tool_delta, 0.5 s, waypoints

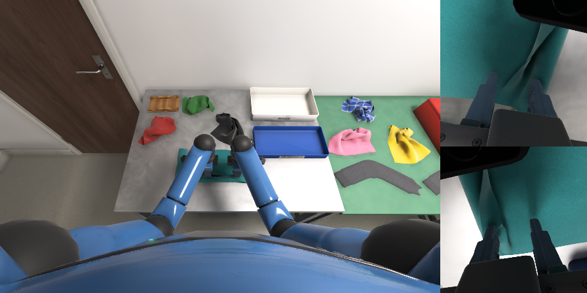R 76 826 350, 0 100 0, 2 0 100, 42. L -54 826 354, 0 100 0, -3 0 -100, 41. Base. Head 0 60. Camera 865, 0 87 50, 100 0 0

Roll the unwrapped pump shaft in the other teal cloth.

R500509496500500500503 L500492495500500500504 B500500500
